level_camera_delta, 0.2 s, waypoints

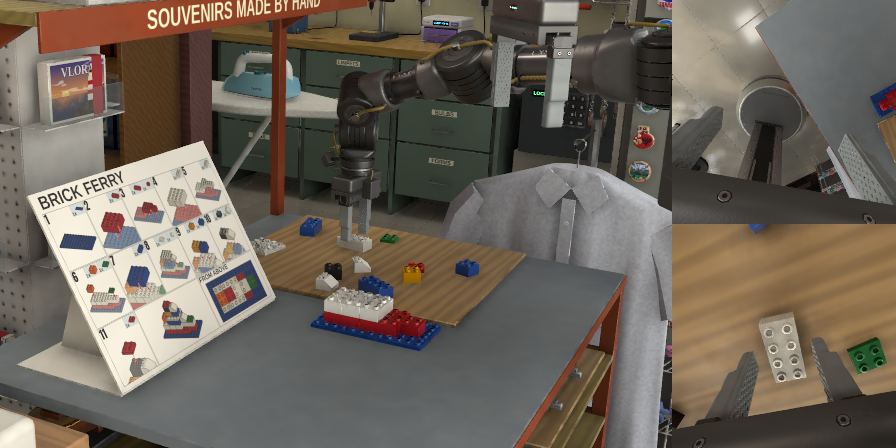R 57 597 1870, 0 100 0, 58 0 82, 51. L 216 191 1077, 0 100 0, -31 0 95, 110. Base. Camera 639, 1 30 95, 100 -3 0

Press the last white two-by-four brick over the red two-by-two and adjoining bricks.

R500511500500500500500 L500500500 B500500500
